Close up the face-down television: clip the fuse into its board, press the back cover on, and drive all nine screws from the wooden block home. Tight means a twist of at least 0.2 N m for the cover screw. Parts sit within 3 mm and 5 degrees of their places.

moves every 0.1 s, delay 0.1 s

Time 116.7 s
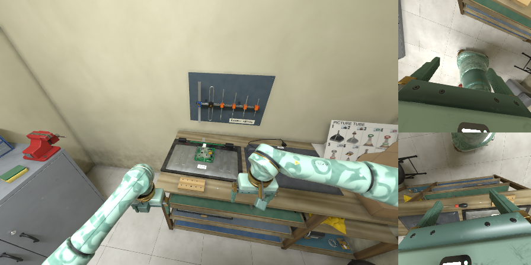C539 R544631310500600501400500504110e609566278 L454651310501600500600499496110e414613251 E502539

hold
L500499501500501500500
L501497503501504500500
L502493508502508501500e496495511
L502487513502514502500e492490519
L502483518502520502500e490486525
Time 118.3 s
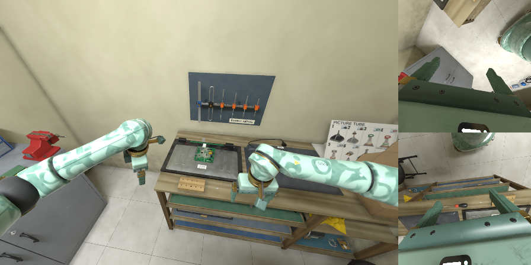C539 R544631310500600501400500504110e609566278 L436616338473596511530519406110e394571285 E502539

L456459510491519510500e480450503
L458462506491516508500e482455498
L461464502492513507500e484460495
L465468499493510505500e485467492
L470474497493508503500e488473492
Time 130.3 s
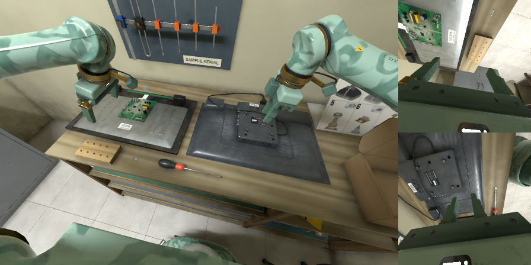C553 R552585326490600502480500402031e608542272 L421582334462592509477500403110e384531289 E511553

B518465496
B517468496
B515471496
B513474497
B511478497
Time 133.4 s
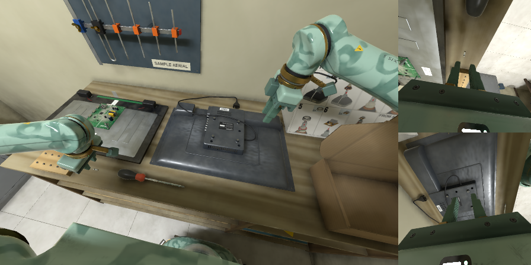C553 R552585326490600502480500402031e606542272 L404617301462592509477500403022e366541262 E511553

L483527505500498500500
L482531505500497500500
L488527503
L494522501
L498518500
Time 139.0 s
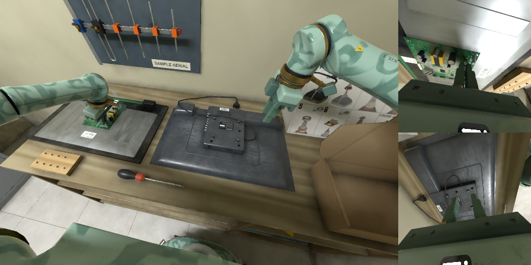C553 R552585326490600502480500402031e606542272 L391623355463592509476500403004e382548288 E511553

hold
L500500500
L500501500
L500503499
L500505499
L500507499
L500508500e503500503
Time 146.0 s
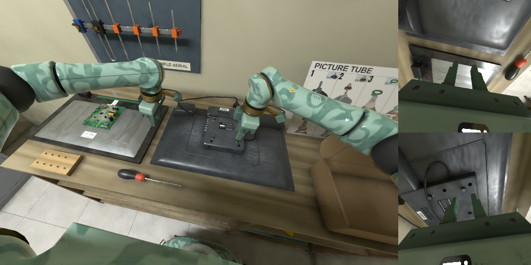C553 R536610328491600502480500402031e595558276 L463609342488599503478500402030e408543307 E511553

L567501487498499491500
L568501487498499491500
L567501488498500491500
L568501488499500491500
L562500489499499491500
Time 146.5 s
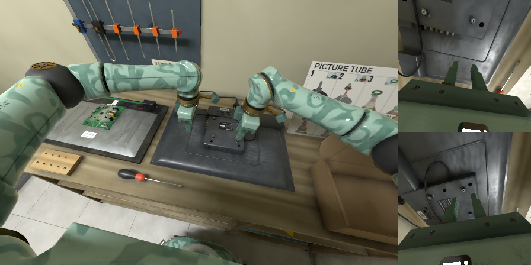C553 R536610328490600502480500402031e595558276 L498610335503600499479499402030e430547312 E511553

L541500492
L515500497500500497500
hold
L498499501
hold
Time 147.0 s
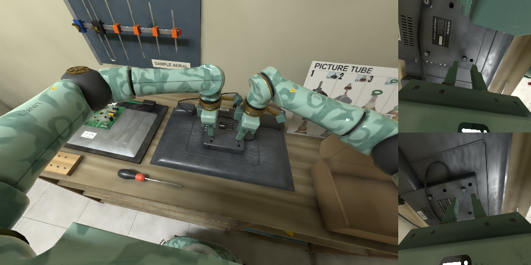C553 R536610328490600502480500402031e595558276 L512610332510599498480500402030e437549312 E511553

hold
R500508499500499500500 L503507499
R500516499 L506515497500499500500
R501519499 L506521497
R501517499 L503520499
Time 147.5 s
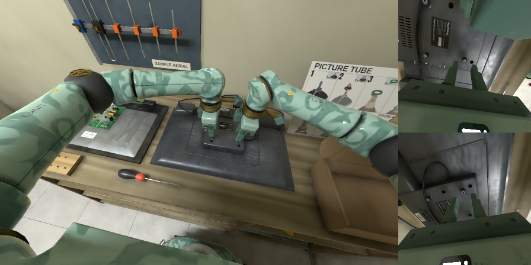C553 R536615327490600502481500402031e594560276 L513614332510599498481500402030e439552312 E511553

R500515499 L501515499
R499513499 L500507499
R499508499 L500502499
R500504499
hold
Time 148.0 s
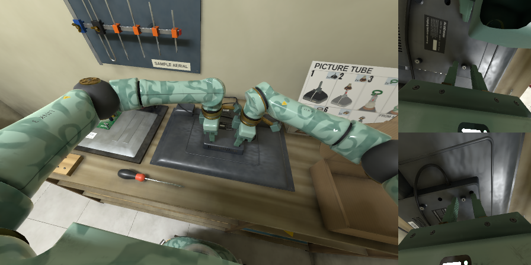C553 R536621327490600502481500402030e593563275 L514620332510599498481500402030e440555311 E511553

hold
R500500500499500500470 L500500500500500500470
hold
R500500500500500500500
hold
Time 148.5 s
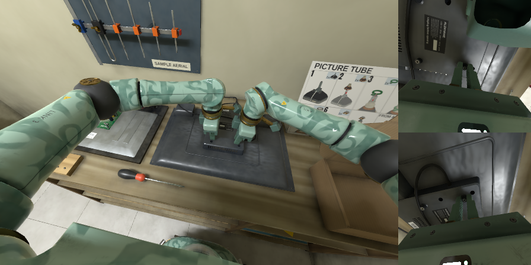C553 R536621327491600502481500402012e593563275 L514620332510599498481500402011e440555311 E511553

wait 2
R500498499 L500496500
R500492499 L500491500
R500476499 L500474500
R500460499 L500459500
R500452500 L500449500
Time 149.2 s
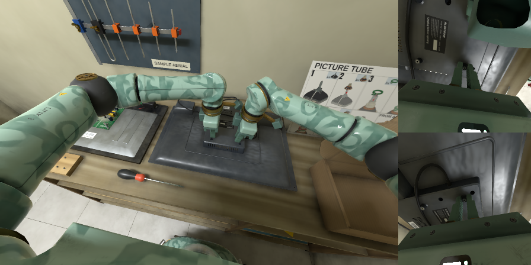C553 R536613327490600502481500402012e595559276 L514611331510600497481499402012e439549312 E511553

R500454500 L500452500
R500471499 L500469500
R500489499 L500487500
hold
hold
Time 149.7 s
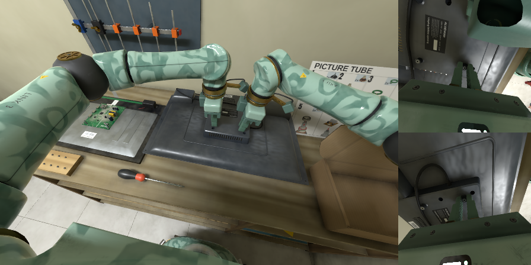C553 R536600327490599501480499402012e596552277 L514599331510600497481499402012e439542313 E511553

hold
B500502500
B500507500
B500514499
B500522499
B499529499
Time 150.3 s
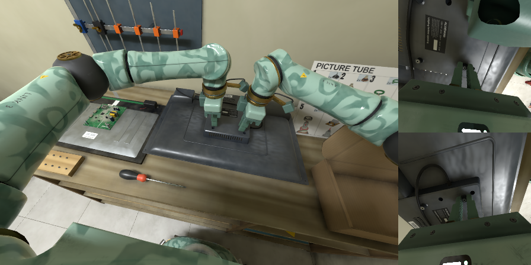C553 R536600327490599502480500402012e594552278 L514599332509600497481499402012e437542314 E511553

B499535499
B499541499
B499547499
B499551498
B499556498
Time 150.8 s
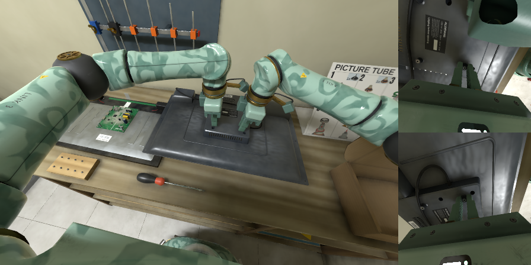C553 R536600327490599502480500402012e593552278 L514599332510600497481499402012e436542314 E511553

B499560498
B499564498
B499568498
B499569498
B499570498
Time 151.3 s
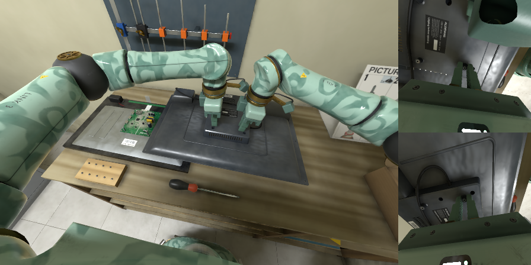C553 R536600327490599502480500402012e592552278 L514599332510600497481499402012e435542314 E511553

B499572497
B499572497
B499570498
B499568498
B499567498
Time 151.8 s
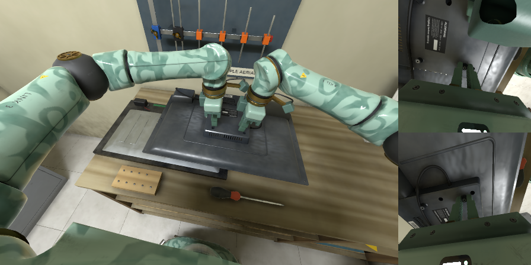C553 R536600327490599502480500402012e592552278 L514599332510599497481499402012e436542314 E511553

L500498499 B499564498
B499561498
L501498499501500500500 B499557498
B499553498
B500547499
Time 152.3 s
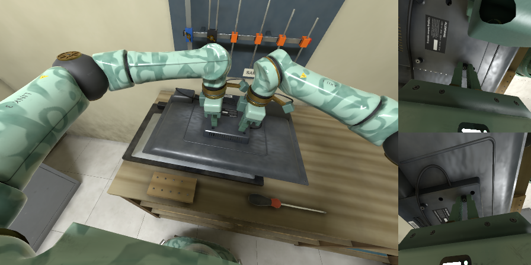C553 R536600327490599502481500402012e593552278 L514599332510599498481500402012e436542314 E511553

B500541499
B499535499
B499529499
B500522499
B500515499
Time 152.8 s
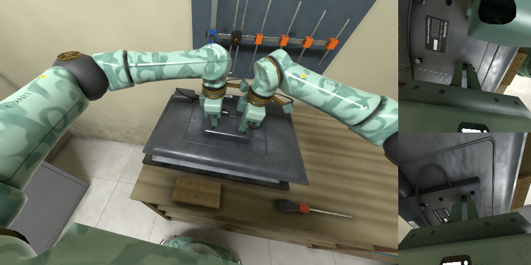C553 R536600327490599502481500402012e595552277 L514599332510599498481500402012e438542314 E511553

B500508500
hold
hold
hold
hold
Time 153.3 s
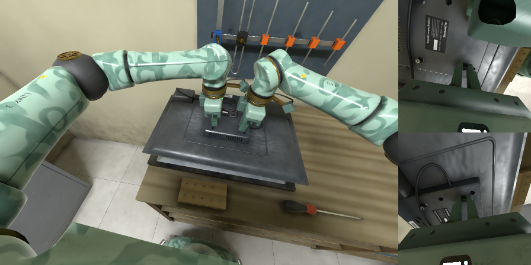C553 R536600327490599502481500402012e596552277 L514599332510600498481500402012e439542313 E511553

hold
R498506499 L498505499
R496515499500499500500 L496514498501499500500
R496522499 L496521498
R498524500 L497523499
R499524499 L499523499
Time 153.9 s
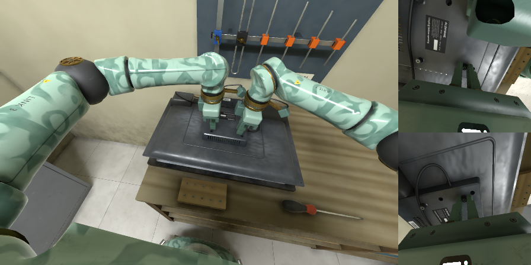C553 R535607327490599501482499402012e594556277 L513606331510600498482500402012e438547313 E511553

R500523499501500499500 L500522499
R500517499 L500516499
R500510499 L500509499
L500503499
R500501499
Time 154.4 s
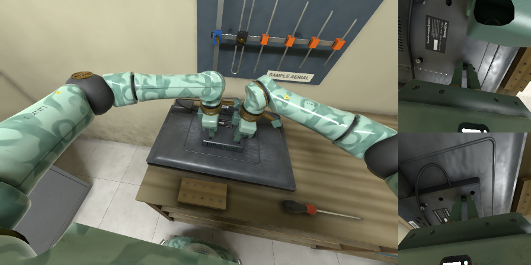C553 R535617327491600502482500402012e593561276 L513615331510600499482501402012e438552312 E511553

R500500500500500501500
hold
L500498499499500500500
hold
hold
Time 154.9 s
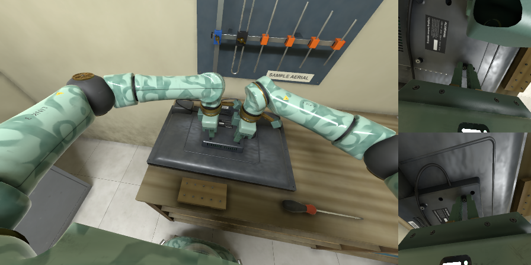C553 R535617327490600502482500402012e593561276 L513615331510599498482500402012e438552312 E511553

R500502500 L500500499
R500503500 L500501499
hold
R500501499 L500499499
hold
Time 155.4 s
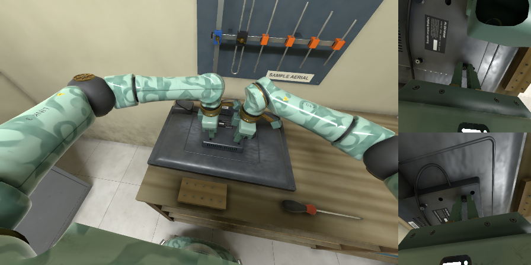C553 R535617327490600502482500402012e593561276 L513616331510599498482500402012e438553312 E511553

hold
R500499499 L500496499
R500497499 L500495499
R500497499 L500495500
R500498499
R500500499 L500498499
R500502499 L500500499
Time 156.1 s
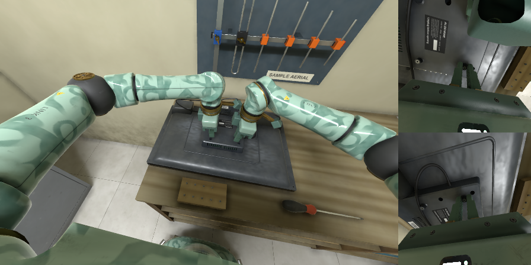C553 R535617327489599501482500402012e593561276 L513615331510600497481499402012e438552312 E511553

hold
hold
hold
R500502499 L500500499
R500504499 L500502499
R500506499 L500504499
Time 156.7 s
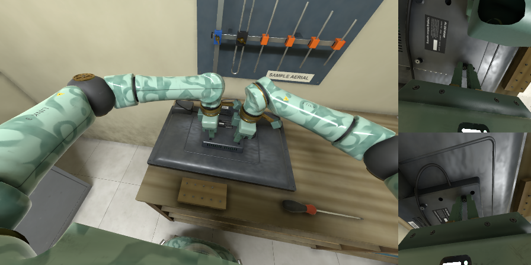C553 R535617327490600502482500402012e593561276 L513616331510599498482500402012e438553312 E511553

R500507499 L500505499
hold
L500505500
hold
hold
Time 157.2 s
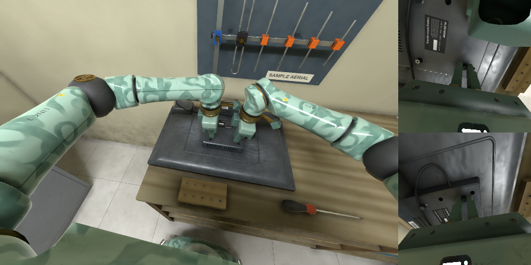C553 R535618328490599502482501402012e593562276 L513616332510599498482500402012e439553312 E511553

R500502499 L500500499
R500498499 L500497499
L500496499
hold
hold
hold
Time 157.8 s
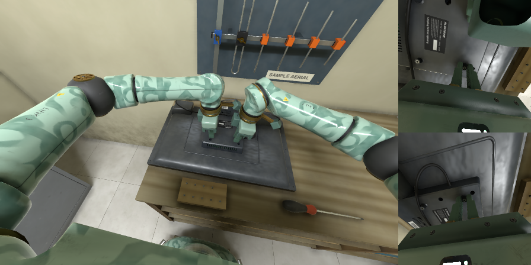C553 R535618327490599502482500402012e593561275 L513616331510599498482500402012e438553312 E511553

R501499499499500500524 L500499499500500500524
hold
hold
L500500500
hold
R499500499
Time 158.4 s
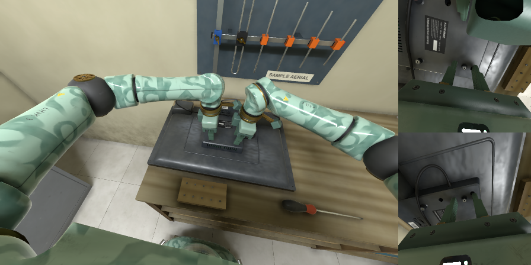C553 R535618327490599501482500402036e593561276 L513616331510599498482500402036e438553312 E511553

hold
hold
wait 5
R502480496 L498478499500500498500
R508463491 L495457498499500496508
R523466476500500499500 L483448495498500492500
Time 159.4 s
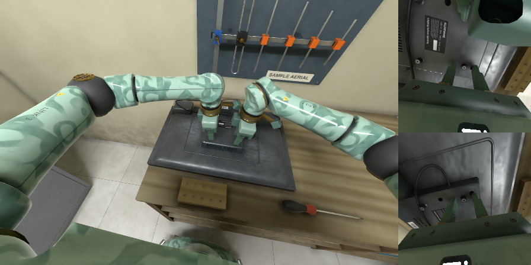C553 R536612326490599501482500402036e596557275 L512610331512599498482500402036e435548312 E511553

R537485460500499498500 L471453492497500488509
R546497451499499498500 L462455492497500486500
R548502449499499498500 L459456491497500485508
R548505449499500497500 L457458490497501485500
R548507450499500497510 L457458489497501485500
